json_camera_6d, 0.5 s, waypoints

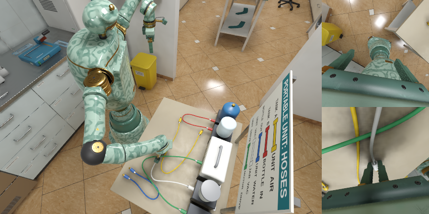R 13 216 931, 7 20 98, -100 -5 8, 14. L -56 -386 971, 4 58 81, -1 81 -58, 110. Base. Camera 898, -4 -58 -81
{"right": {"position": [0.013, 0.216, 0.931], "rotation": [-0.061, 0.979, -0.195, -0.996, -0.046, 0.082], "gripper": 0.014}, "left": {"position": [-0.056, -0.386, 0.971], "rotation": [0.999, -0.012, -0.038, -0.013, 0.813, -0.582], "gripper": 0.110}, "base": [0.000, 0.000, 0.000]}

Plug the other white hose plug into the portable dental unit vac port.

{"right": {"position": [0.016, 0.190, 0.876], "rotation": [-0.155, 0.970, -0.185, -0.982, -0.130, 0.139], "gripper": 0.000}, "left": {"position": [-0.056, -0.386, 0.971], "rotation": [0.999, -0.012, -0.038, -0.013, 0.813, -0.582], "gripper": 0.110}, "base": [0.000, 0.000, 0.000]}
